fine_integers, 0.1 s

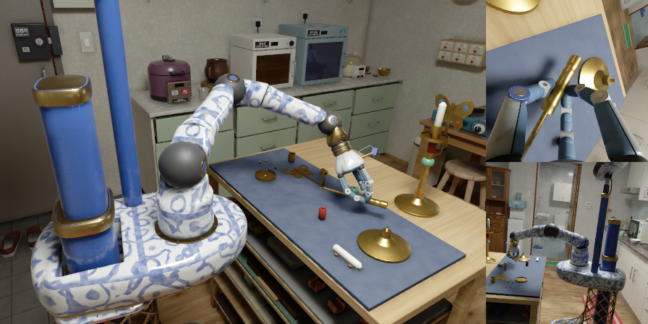R 601 -13 857, 22 -60 -77, -72 -63 29, 13, tips 0 -29 149, 7 3 145, -6 2 145. Base. Camera -70 -757 1410, 31 85 -43, 94 -34 2
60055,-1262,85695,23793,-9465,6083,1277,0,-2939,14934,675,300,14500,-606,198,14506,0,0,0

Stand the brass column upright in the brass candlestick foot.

59401,-2252,86758,24550,-5392,5409,41,0,-1526,14458,213,-55,14201,167,-1080,13691,-2,-4,0
